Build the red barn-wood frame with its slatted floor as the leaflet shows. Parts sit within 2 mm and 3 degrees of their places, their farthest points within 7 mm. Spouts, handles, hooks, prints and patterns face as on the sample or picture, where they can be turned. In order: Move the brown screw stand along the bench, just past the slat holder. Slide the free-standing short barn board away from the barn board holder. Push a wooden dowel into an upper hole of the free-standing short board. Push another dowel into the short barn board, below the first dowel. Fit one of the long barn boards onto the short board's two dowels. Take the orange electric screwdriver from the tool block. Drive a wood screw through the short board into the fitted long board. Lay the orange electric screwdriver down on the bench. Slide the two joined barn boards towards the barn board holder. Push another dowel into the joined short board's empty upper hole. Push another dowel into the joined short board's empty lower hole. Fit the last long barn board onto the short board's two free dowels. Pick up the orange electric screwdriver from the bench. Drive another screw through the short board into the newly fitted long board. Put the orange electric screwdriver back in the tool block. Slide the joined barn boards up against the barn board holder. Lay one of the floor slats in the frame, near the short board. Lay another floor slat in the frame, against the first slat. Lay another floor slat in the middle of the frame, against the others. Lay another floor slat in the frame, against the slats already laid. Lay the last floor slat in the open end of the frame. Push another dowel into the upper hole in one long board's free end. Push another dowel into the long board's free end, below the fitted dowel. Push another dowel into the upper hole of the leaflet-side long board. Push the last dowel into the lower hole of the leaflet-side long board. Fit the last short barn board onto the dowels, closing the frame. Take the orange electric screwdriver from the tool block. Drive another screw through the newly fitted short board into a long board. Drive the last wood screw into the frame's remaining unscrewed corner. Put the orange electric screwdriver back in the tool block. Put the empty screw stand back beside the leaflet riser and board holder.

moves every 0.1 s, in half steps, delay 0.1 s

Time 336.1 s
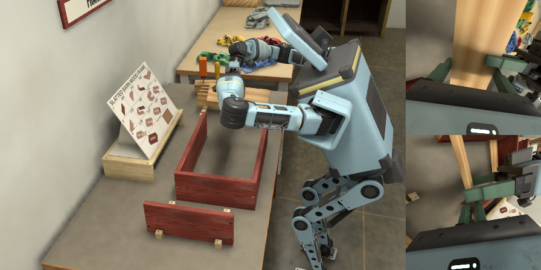C533 R528723686483571432483429431008e603707759 L537729683517571569521429568091e523684568

hold
hold
hold
hold
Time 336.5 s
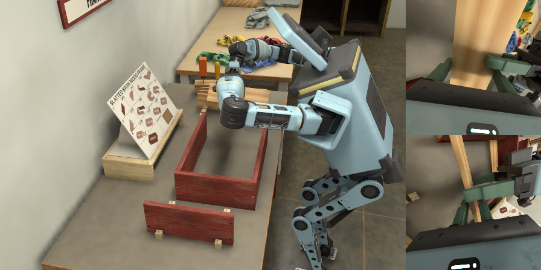C533 R528722686483571432483430431024e603707759 L537729683517571569521429568091e523684568

hold
R501490508
R503480520
R504472538502502500500
R504474552508500499500
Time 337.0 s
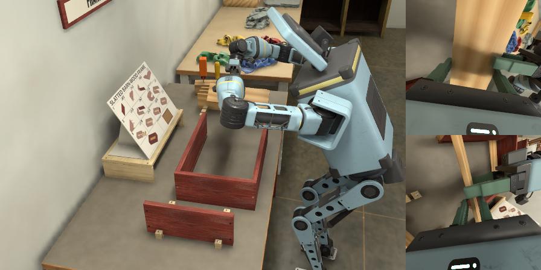C533 R529720689483571432483430431024e603706760 L537729683517571569521429567091e523684568

R494500560516500497500
R482530562525500494500 L500500500
R474548565531500491500e486478490 L500510500496500501500
R472552565533500493500 L500526500492500501500
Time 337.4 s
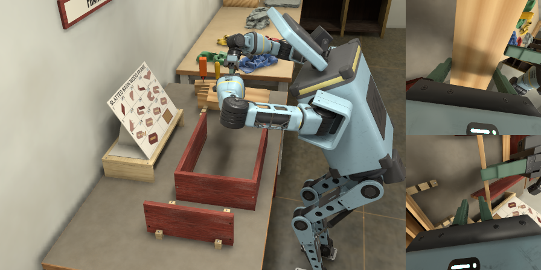C533 R527722703486581442481441422024e604703760 L537729683517571569521429568091e523684568

R472554567535500492500 L498550500484498503500
R472554567535500492500 L496570501474498504500e499490541
R470554568535502492500 L496590501468498505500
R470554568533502493500 L496600499465498508500
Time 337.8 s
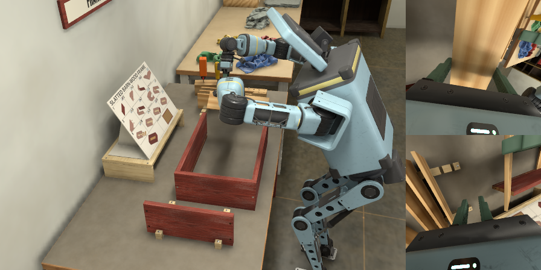C533 R521734717491593465478464410024e599699757 L536742683515581557522441578091e523683574

R472552565533500493500 L498606498463496508500
R472550565533500493500 L498602498463496508500
R475542559531500493500 L498592498467496507500
R479534548525500494500 L496576499473498506500
